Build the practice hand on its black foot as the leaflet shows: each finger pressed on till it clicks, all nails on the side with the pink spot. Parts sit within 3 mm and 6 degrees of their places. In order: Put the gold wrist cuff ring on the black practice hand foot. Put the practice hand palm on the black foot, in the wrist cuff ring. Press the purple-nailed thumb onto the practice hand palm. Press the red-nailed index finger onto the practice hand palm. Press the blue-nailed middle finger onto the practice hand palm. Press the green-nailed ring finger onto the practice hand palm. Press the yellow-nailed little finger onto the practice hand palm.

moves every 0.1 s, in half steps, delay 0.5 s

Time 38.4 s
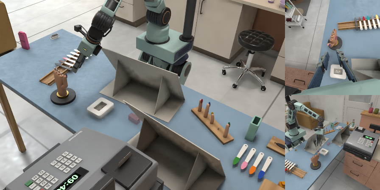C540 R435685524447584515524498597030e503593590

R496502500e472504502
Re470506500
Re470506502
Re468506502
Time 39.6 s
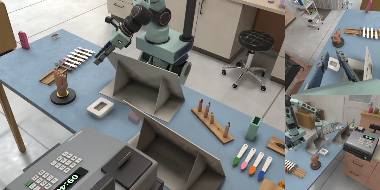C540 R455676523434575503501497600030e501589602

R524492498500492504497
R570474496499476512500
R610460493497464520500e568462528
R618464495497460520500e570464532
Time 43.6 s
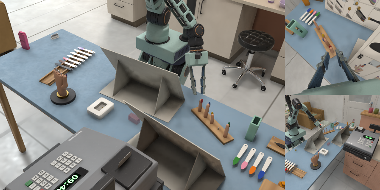C540 R574717521504586450400500493027e512596581

R509492485519556489500
R509500479519556487500
R508512475517556485500e499538458
R506522476515554483500
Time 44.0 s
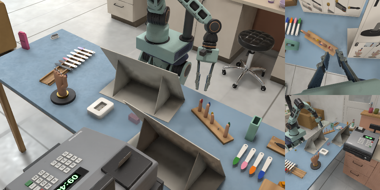C540 R577711521487593467407500538027e518599574

R505526478511542485500
R503526482507530490500
R501516490504516494500
R500506498
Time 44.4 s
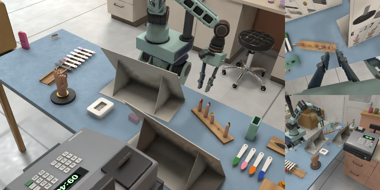C540 R578711517485598485428500570027e519604568

hold
R500500500
R498502498
R496518498498502502500
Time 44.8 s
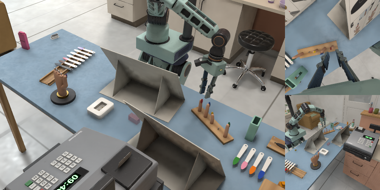C540 R579716513492600497452499588027e518612561

R494538498500506502500
R496550498500504502500
R494554498500502502500
R496550498
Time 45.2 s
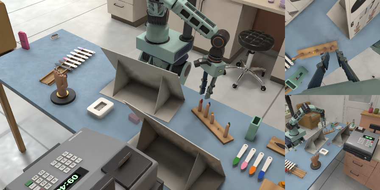C540 R579717513492600496452500588027e518612561

R496542498
R498530498
R498520500
R500510500
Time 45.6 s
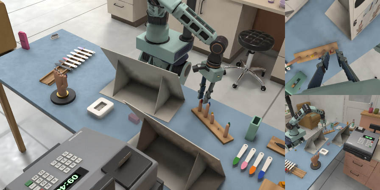C540 R578726513491599497454499589027e520615558

hold
hold
R498500500500500500480
hold
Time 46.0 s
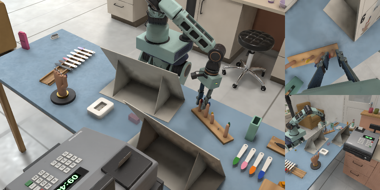C540 R577734513490599497454499589027e520618555

hold
hold
hold
hold
hold
